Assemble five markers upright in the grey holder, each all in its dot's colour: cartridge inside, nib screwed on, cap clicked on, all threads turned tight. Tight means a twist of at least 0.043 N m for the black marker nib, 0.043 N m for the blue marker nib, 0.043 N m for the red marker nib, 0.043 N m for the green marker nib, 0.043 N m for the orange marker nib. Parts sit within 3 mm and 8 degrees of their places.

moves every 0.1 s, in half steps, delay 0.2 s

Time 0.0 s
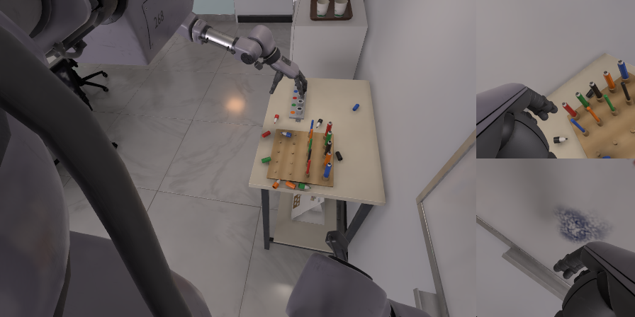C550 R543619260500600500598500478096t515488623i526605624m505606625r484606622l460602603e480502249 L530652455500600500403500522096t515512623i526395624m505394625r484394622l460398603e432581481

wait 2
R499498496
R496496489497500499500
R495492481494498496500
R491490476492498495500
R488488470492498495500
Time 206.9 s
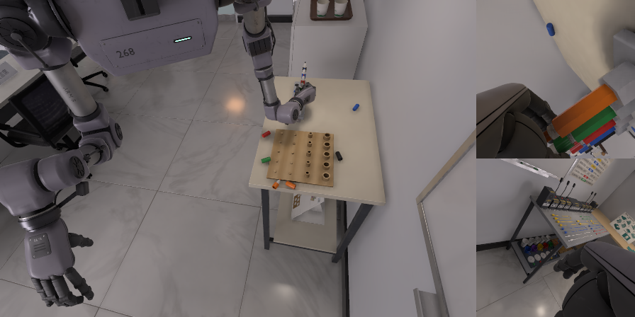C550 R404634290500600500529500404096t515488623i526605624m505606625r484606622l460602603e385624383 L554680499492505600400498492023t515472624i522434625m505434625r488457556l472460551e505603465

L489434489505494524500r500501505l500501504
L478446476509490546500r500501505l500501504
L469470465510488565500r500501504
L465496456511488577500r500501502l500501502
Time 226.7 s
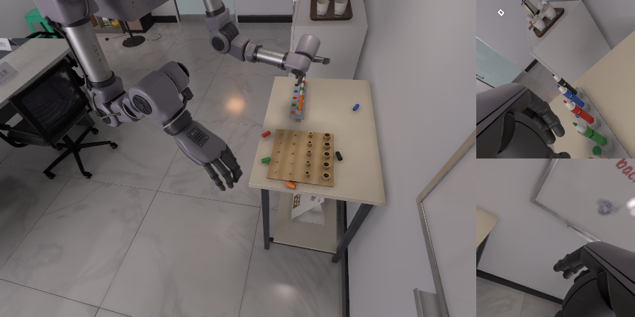C550 R473622345500600500587500451096t515488623i526605624m505606625r484606622l460602603e396612399 L551665490494600501493500400019t515470624i522436625m505437625r489460566l473462559e474611489

hold
hold
hold
L501510502501480502500
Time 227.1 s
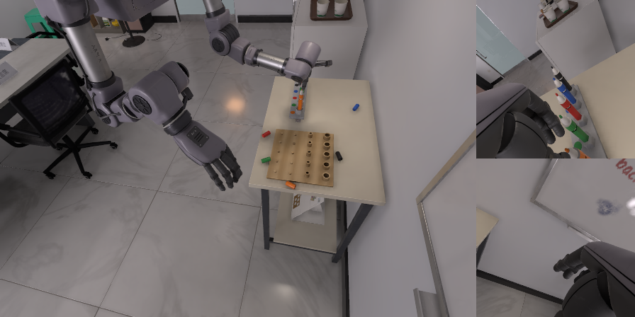C550 R473622345500600500587500451096t515488623i526605624m505606625r484606622l460602603e395612399 L552668487500600500499500400019t515470624i522436625m505437625r489460566l473462559e474611487

L501520502501456502500
L503528501500432500500
L501532502500420500500
L501532502500422500500
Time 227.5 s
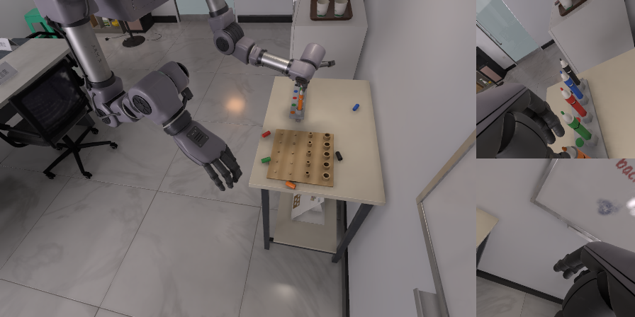C550 R473622345500600500587500451096t515488623i526605624m505606625r484606622l460602603e395612399 L552671488500600500527500404019t515470624i522436625m505437625r489460566l473462559e482609486

L501524502500436500500
L498514501501460502500
hold
hold
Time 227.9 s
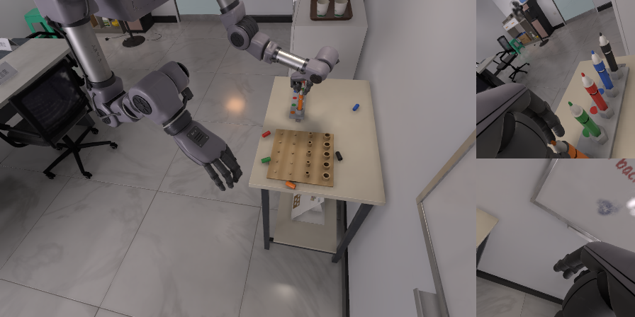C550 R474622345500600500587500451096t515488623i526605624m505606625r484606622l460602603e395612399 L552677488500600500567500426019t515470624i522436625m505437625r489460566l473462559e494605485

hold
L500500500500504500500t500499500i500501500m500501500
Lt500495500i500504500m500505500
L499500498499506498500
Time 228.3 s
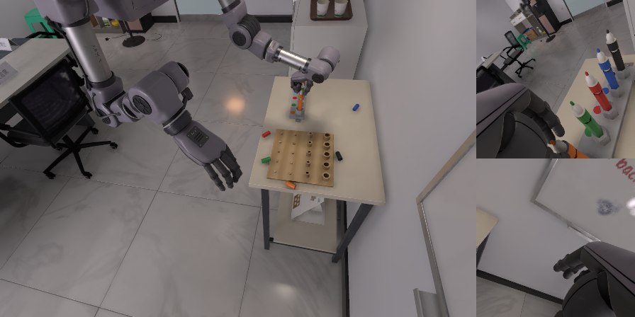C550 R473622345500600500587500451096t515488623i526605624m505606625r484606622l460602603e395612399 L552677488499600500567501425019t515470624i522436625m505437625r489460566l473462559e494605485

L501500497499506498500t500495500i500504500m500505500
L499500498500508500500t500496500i500504500m500505500
L500500500500512500500t500496500i500504500m500505500
L500502500500530500500t500501500i500505500m500501500
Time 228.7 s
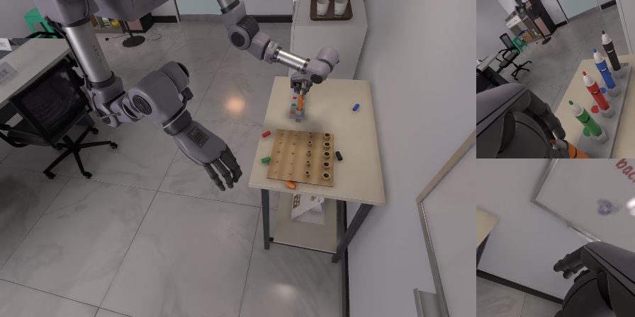C550 R473622345500600500587500451096t515488623i526605624m505606625r484606622l460602603e395612399 L552677488500600500563500423009t515465625i522441625m505442625r489460566l473462559e493605485

L498502501500554500500t500497499i500501500m500501499
L497502499500582500500t500491497i500503499m500503498r500500498l500500499
L497502499500604500500t501485495i500504498m500506497r500500497l500500497
L497502499500616500500t501485495i500506497m500507497
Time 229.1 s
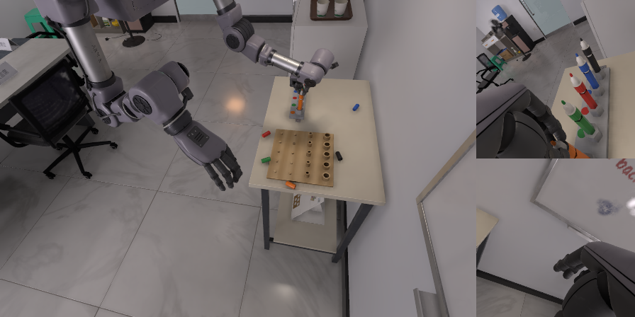C550 R474622345500600500587500451096t515488623i526605624m505606625r484606622l460602603e396612399 L552677488500600500531500405007t515465624i521442626m505444625r489460566l473462559e484608485

L497500499500620500500i499507497r500500497
L497500499499620498500r500500497l500500498
L498500501499618498500l500500498
L496500501499616498500r500500497l500500498
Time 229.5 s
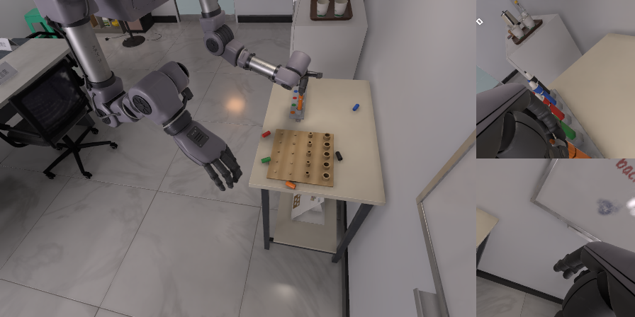C550 R473622345500600500587500451096t515488623i526605624m505606625r484606622l460602603e396612399 L551677487499600500449499414005t516463624i521443625m505444625r489460562l473462556e464612493

L496500501499620498500l500500498
L497500503497616499500r500499497l500499498
L499500503497618499500
L499500503497616499500
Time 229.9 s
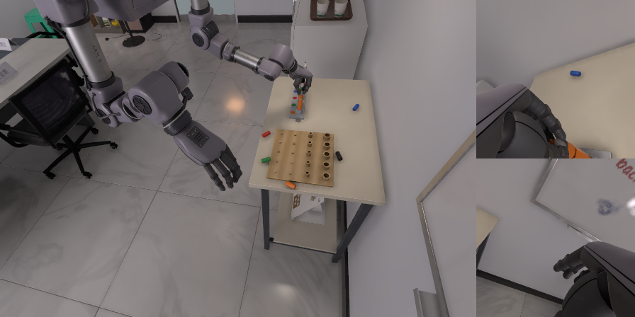C550 R473622345500600500587500451096t515488623i526605624m505606625r484606622l460602603e395612399 L551677488499600501402499481005t516463624i521443625m505444625r489460559l473462554e452611510

L499500503497614499500t500487496r500499498l500499498
L501500502496612501500
L501500502497614503500
L501500502499614503500r500498499l500499499
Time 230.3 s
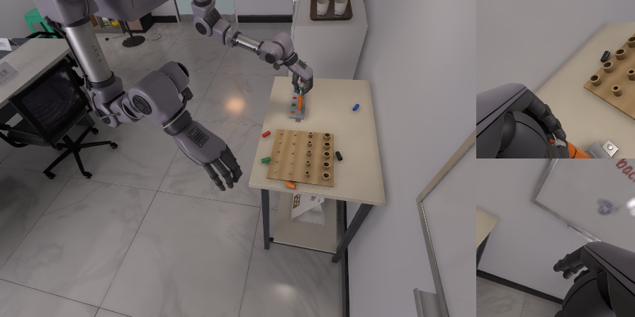C550 R473622345500600500587500451096t515488623i526605624m505606625r484606622l460602603e395612399 L551677488500600501419499559005t516463624i521443625m505444625r488459556l472461552e459606529

L501500502496616501500
L501500502497616503500
L501500502497616503500
L501500502497618503500
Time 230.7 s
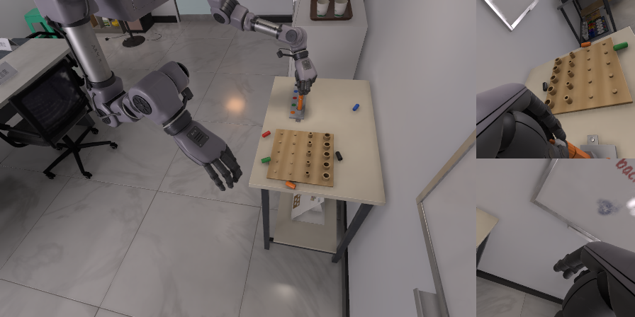C550 R473622345500600500587500451096t515488623i526605624m505606625r484606622l460602603e395612399 L551677488501600501479499598005t516463624i521443625m505444625r488457555l472460551e473602535

L503500501499618503500
L502500499501618502500
L501500497501616504500
L499500498501606504500
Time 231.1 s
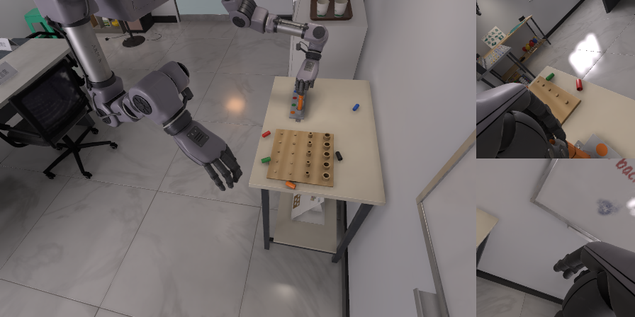C550 R474622345500600500587500451096t515488623i526605624m505606625r484606622l460602603e396612399 L552677489501600500559499581005t516463624i521443625m505444625r488457555l472460551e492602522

L499498498501588504500
L500498500503556503500
L500498500503522501500
Lt499489496i500506498
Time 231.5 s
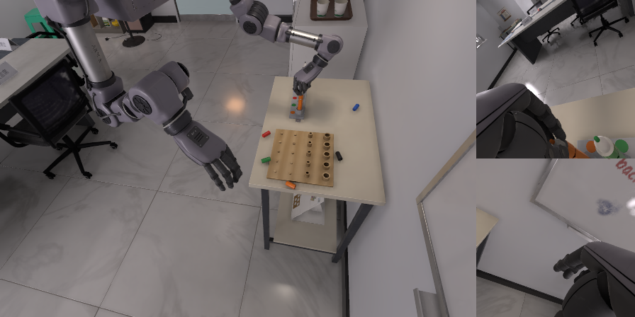C550 R473622345500600500587500451096t515488623i526605624m505606625r484606622l460602603e396612399 L552677488500600499597500524005t516463624i521443625m505444625r488457555l472460551e503601502

Lt499492497i500504499m500505498
hold
Lt499493498i500503499m500504499
Lt500497499i500501499m500501499
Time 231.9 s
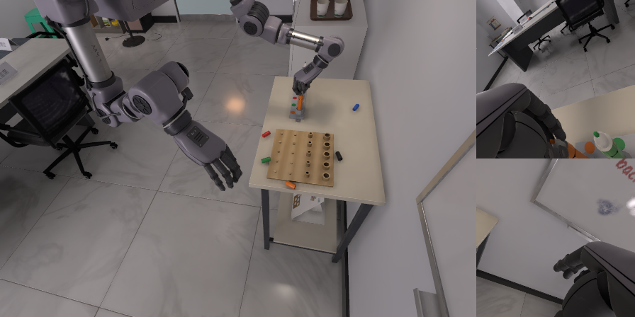C550 R473622345500600500587500451096t515488623i526605624m505606625r484606622l460602603e395612399 L552677488500600500598500520005t515463624i521443625m505444625r488457555l472460551e504601499

L500500500500496500500t501500500i500499500m500500499
L500500500500492500500t501500500m500499500
L500500500500486500500t500501500i500499500m500499500
L500500500500468500500i500499500m500499500
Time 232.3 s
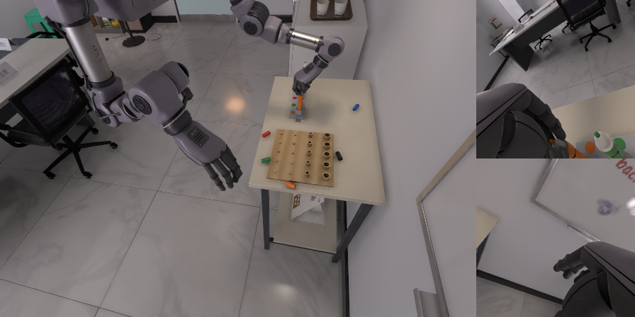C550 R473622345500600500587500451096t515488623i526605624m505606625r484606622l460602603e395612399 L552677488500600500597500522008t516464624i521441625m505442625r488457555l472460551e504601500

L498502501500444500500t499503500i500497500m500497500
L498502505500416500500t499506500i501494500m500493500r500501503l500501502
L497500503500394500500t500505500m500494500r500503506l500501504
L496500501500386500500t500503500i500498500m500497500r500502507l500501504
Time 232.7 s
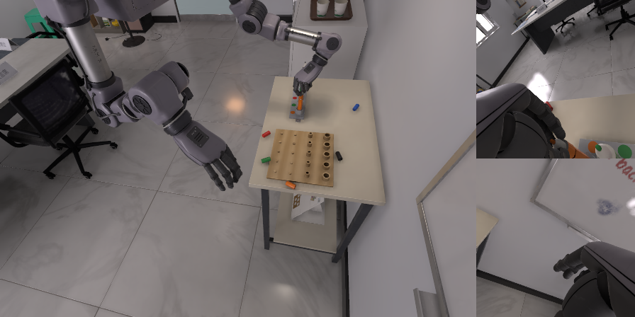C550 R474622345500600500587500451096t515488623i526605624m505606625r484606622l460602603e395612399 L552677488500600501587500550011t515466624i522440625m505440625r488457555l472460551e502601505

L497500499497380499500r500502507l500501505
L497500499497382499500l500501504
L497500499497380499500r500501503l500501504
L497500497499382498500
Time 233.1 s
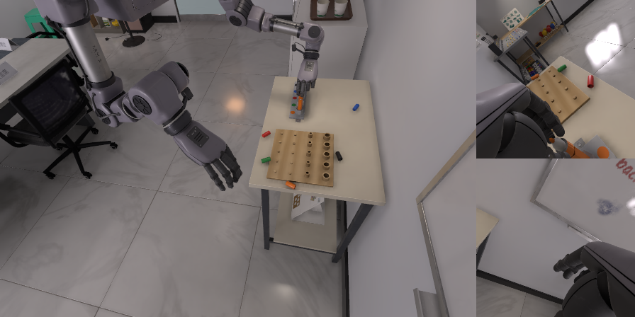C550 R474622345500600500587500451096t515488623i526605624m505606625r484606622l460602603e395612399 L551677489499600502512498599019t515470624i522436625m505436625r489460564l473462557e485602531

L497500497499380498500r500500501
L497500497499382496500
L499500496500386496500
L500498496500386496500
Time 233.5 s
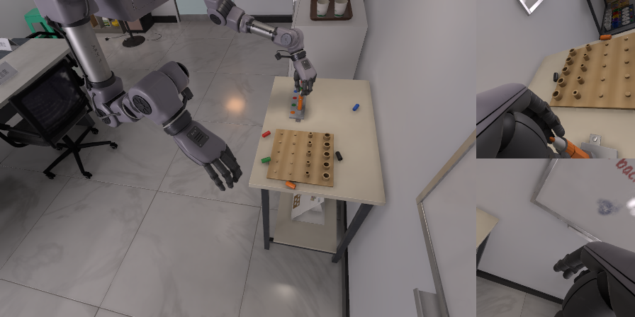C550 R473622345500600500587500451096t515488623i526605624m505606625r484606622l460602603e395612399 L551677489498600501434498575019t515470624i522436625m505436625r489460566l473462559e465604533

L502498495501386497500
L500500496501386497500
L502500495503384497500
L503500497504382499500
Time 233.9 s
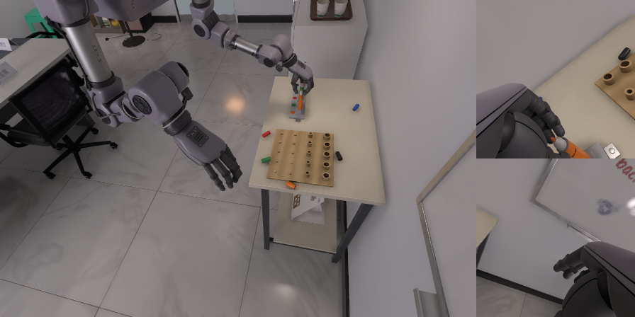C550 R473622345500600500587500451096t515488623i526605624m505606625r484606622l460602603e396612399 L551677488498600499400498503019t515470624i522436625m505436625r489460566l473462559e453610516

L506498498504382499500
L504498499504380499500
L501498497502382499500
L502498499503380501500
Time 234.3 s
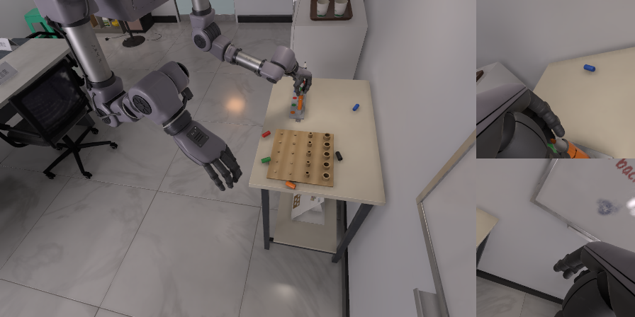C550 R473622345500600500587500451096t515488623i526605624m505606625r484606622l460602603e396612399 L551677488500600499424499435019t515470624i522436625m505436625r489460566l473462559e456612502

L504498500503382501500
L504498500503380501500
L501498502501384504500
L501496502501396504500
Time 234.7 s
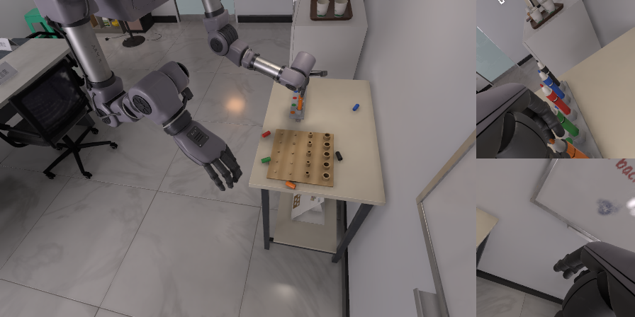C550 R474622345500600500587500451096t515488623i526605624m505606625r484606622l460602603e395612399 L552678487501600499510499401019t515470624i522436625m505436625r489460566l473462559e478610486

L501496502501414504500
L499498503501444504500
L501498502501476502500
hold
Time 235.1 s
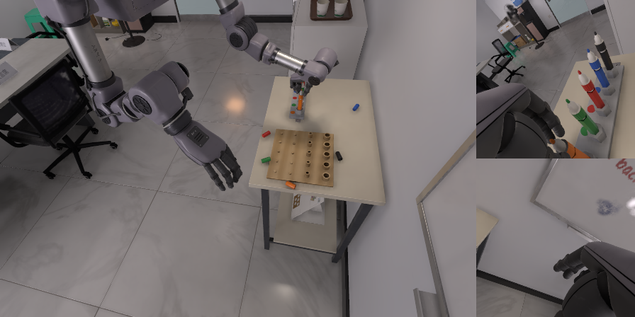C550 R474622345500600500587500451096t515488623i526605624m505606625r484606622l460602603e395612399 L552677488500600500565500424019t515470624i522436625m505436625r489460566l473462559e493605485

L499500498
Lt500499500m500501500
L500500500500502500500t500495500i500504500m500504500
L500500500500504500500m500505500
L500500500500506500500t500495500i500504500m500505500
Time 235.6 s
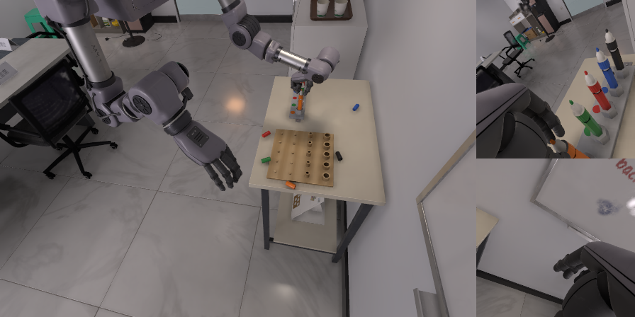C550 R473622345500600500587500451096t515488623i526605624m505606625r484606622l460602603e395612399 L552677488500600500567500425017t515469624i522437625m505437625r489460566l473462559e494605485

L499500498500506500500t500495500i500505500m500505500
L499500498500506500500t500495500m500505500
L500500500500508500500t500500499i500505500m500501500
L498502501500526500500t500497499i500501500m500502499
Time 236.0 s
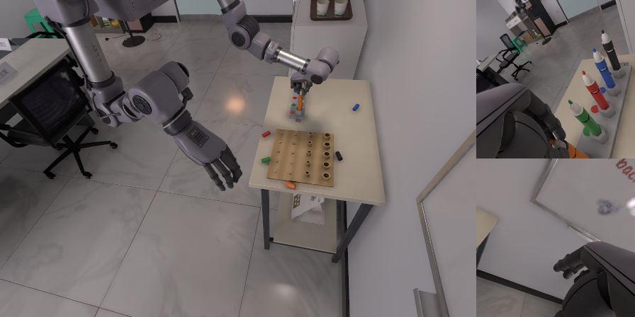C550 R473622345500600500587500451096t515488623i526605624m505606625r484606622l460602603e395612399 L552677488500600500563500423008t515465625i521442626m505442626r489460566l473462559e493605485

L498502501500550500500t501491497i500503499m500504498r500500499l500500499
L497502499500578500500t501484495i500505498m500506497r500500497l500500497
L499502498500602500500t501484495i499507497m500507497
L497502497500614500500r500500497
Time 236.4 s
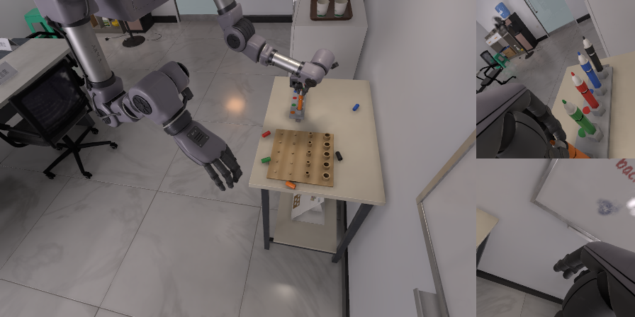C550 R473622345500600500587500451096t515488623i526605624m505606625r484606622l460602603e396612399 L552677488500600500542500409006t515464624i521443626m505443626r489460565l473462559e489607484

L496502500499618498500r500500497l500500498
L496502501499616498500m500508496l500500498
L496502501499618498500r500500497l500500498
L496502501499616498500r500499497l500499498
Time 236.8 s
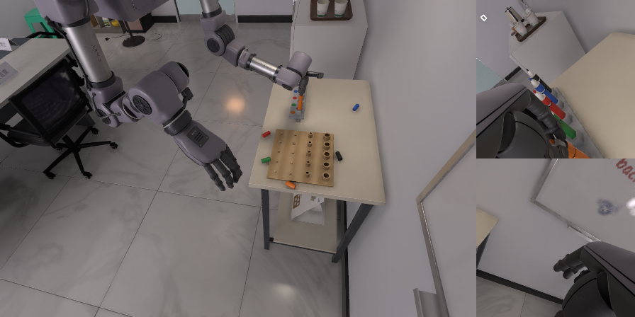C550 R473622345500600500587500451096t515488623i526605624m505606625r484606622l460602603e395612399 L552677487499600500453499412005t515463624i521443625m505443625r489460561l473462555e464612492

L496502501499618498500
L496502501498618501500m500507497r500499498l500499498
L497502503498618501500
L499502503497614499500r500499498l500499498
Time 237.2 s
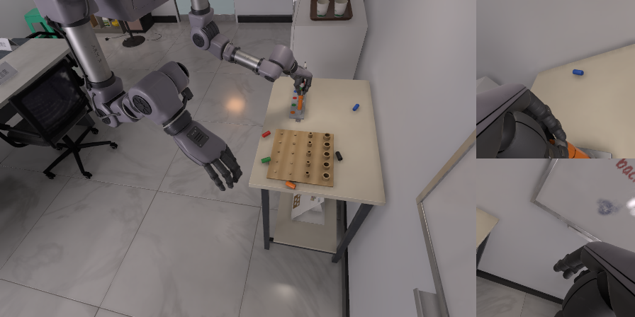C550 R473622345500600500587500451096t515488623i526605624m505606625r484606622l460602603e395612399 L551677487499600501403499477005t515463624i521443625m505443625r488459558l473461553e453611509

L499502503497616499500
L499502503498614501500
L499502503496612501500
L500502504497612503500
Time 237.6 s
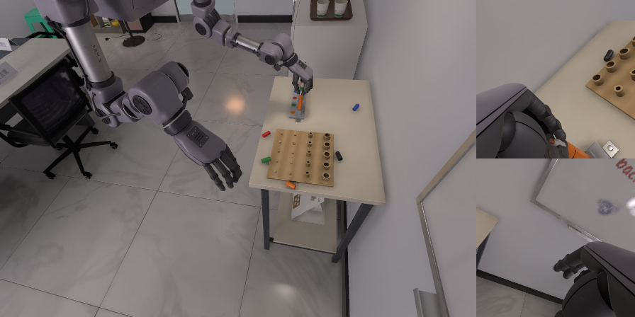C550 R473622345500600500587500451096t515488623i526605624m505606625r484606622l460602603e395612399 L551677488500600502417499556005t515463624i521443625m505443625r488458556l472460551e458607528

L500502504497616503500
L501502502497616503500
L501500502497618503500
L501500502499618503500
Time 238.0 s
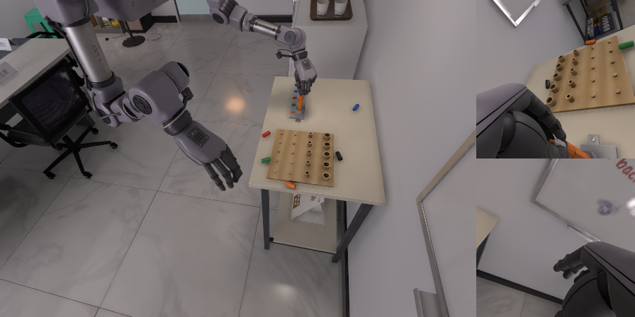C550 R474622346500600500587500451096t515488623i526605624m505606625r484606622l460602603e395612399 L551678488501600501485499599005t515463624i521443625m505443625r488458556l472460551e477602535

L502500499499618503500
L502500499499620503500
L502500499501618504500
L502500499501610504500
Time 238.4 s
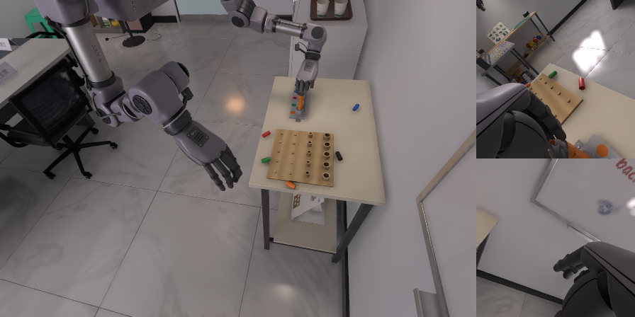C550 R474622345500600500587500451096t515488623i526605624m505606625r484606622l460602603e396612399 L552678489501600500564499577005t515463624i521443625m505443625r488458556l472460551e495602518

L501500497501590504500
L499500498503562501500
L499498498503530501500
hold
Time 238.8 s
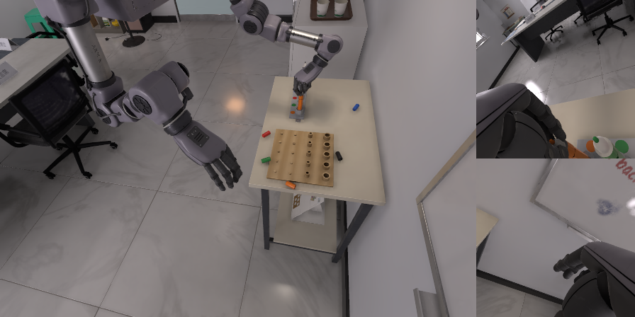C550 R474622345500600500587500451096t515488623i526605624m505606625r484606622l460602603e396612399 L552678488500600499597500526005t515463624i521443625m505443625r488458556l472460551e503601503

hold
L500500500
Lt500489497i500506498m500506498r500499500
L500500500500498500500t500496499i500502499m500502499
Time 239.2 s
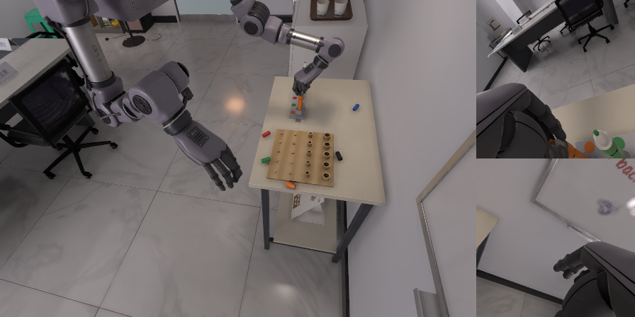C550 R473622345500600500587500451096t515488623i526605624m505606625r484606622l460602603e395612399 L552678488500600500598500519005t515463624i521443625m505443625r488458556l472460551e504601499

L500500500500496500500t500501500i500499500m500499500r500501500
L500500500500492500500r500501500
L500500500500488500500t500501500i500499500m500499500
L498500501500470500500i500499500
L498500501500448500500t500502500i500497500m500497500
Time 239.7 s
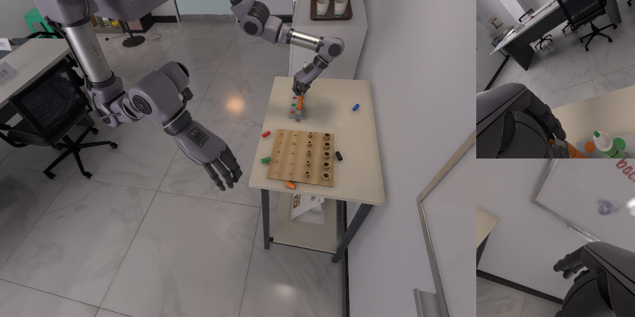C550 R473622345500600500587500451096t515488623i526605624m505606625r484606622l460602603e395612399 L552677488500600500598500522008t515465625i521442625m505442626r488458556l472460551e504601499

L497502503500418500500t500506500i501494500m500494500r500501502l500501502
L499502503500394500500r500501505l500501504
L497500503500382500500t500504500i500497500m500497500r500502506l501502505
L496500500497382499500r500501506l500502505
